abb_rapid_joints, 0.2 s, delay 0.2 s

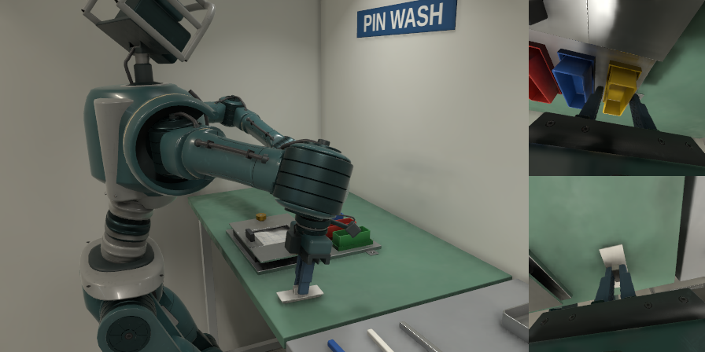R joints 93 72 -117 134 -97 75 66, 267 -264 26, -17 3 -98, -8 -100 -1, 11. L joints 86 30 -106 109 55 -72 -93, 482 87 38, 43 0 -91, 1 100 0, 47. Torso joints 407. Base. Camera -78 -988 484, 34 90 -27, 93 -36 -4
T_ROB_R: MoveAbsJ [93.1,71.9,-117.2,134.2,-96.8,75.1,66.5], vmax, fine, tool0;
T_ROB_R: g_MoveTo 10.7;
T_ROB_L: MoveAbsJ [86.4,30.4,-105.7,109.2,54.9,-71.8,-92.8], vmax, fine, tool0;
T_ROB_L: g_MoveTo 46.7;
Set_torso [406.6];
Set_base [0.0,0.0,0.0];

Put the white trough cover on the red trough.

T_ROB_R: MoveAbsJ [98.9,70.2,-110.7,134.8,-87.0,82.0,67.8], vmax, fine, tool0;
T_ROB_R: g_MoveTo 0.0;
T_ROB_L: MoveAbsJ [92.3,35.4,-101.3,109.6,67.2,-74.8,-102.1], vmax, fine, tool0;
T_ROB_L: g_MoveTo 41.1;
